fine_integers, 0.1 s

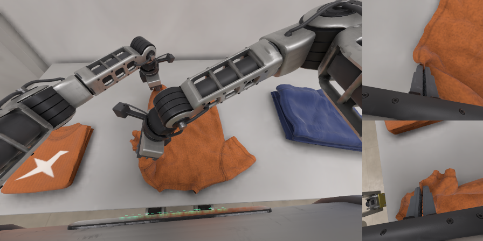R 278 103 905, 2 50 -86, 100 -4 0, 4. L 591 70 862, 28 -6 -96, -94 -21 -27, 3. Base. Head -4 55. Camera 112 -5 1274, 57 -4 -82, -7 -100 0
27799,10299,90472,-19661,-18845,-5282,439,59126,7047,86206,-23081,18821,-3891,298,0,0,0,-692,9587

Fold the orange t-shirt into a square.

27635,7925,90621,-19166,-18384,-5987,122,58986,5737,86389,-22326,18158,-3466,54,-25,3,0,-690,9571
